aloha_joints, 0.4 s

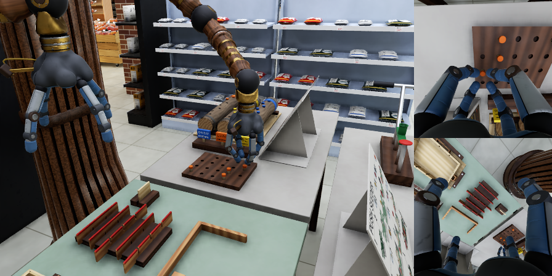R joints 92 60 -102 125 59 -97 -55, 474 -423 339, 0 0 -100, 0 100 0, 195, tips 0 -110 179, 109 0 179, 0 109 179, -109 0 179. L joints 21 50 -92 58 55 -69 91, 708 87 74, -1 0 -100, -68 -73 0, 29, tips 0 24 179, 24 0 179, 0 -24 179, -24 0 179. Torso joints 642. Base. Camera 1100 -882 621, -45 79 -41, 87 48 -2
[0.375, 0.868, -1.602, 1.018, 0.957, -1.208, 1.590, 0.15, 0.000, 0.024, 0.179, 0.024, 0.000, 0.179, 0.000, -0.024, 0.179, -0.024, 0.000, 0.179, 1.597, 1.055, -1.788, 2.185, 1.026, -1.701, -0.962, 1.00, 0.000, -0.110, 0.179, 0.109, 0.000, 0.179, 0.000, 0.109, 0.179, -0.109, 0.000, 0.179, 0.642, 0.000, 0.000, 0.000]

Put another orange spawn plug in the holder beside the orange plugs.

[0.376, 0.863, -1.602, 1.014, 0.950, -1.195, 1.587, 0.15, 0.000, 0.024, 0.179, 0.024, 0.000, 0.179, 0.000, -0.023, 0.179, -0.024, 0.000, 0.179, 1.598, 1.054, -1.789, 2.183, 1.026, -1.700, -0.964, 1.00, 0.000, -0.110, 0.179, 0.109, 0.000, 0.179, 0.000, 0.109, 0.179, -0.109, 0.000, 0.179, 0.642, 0.000, 0.000, 0.000]
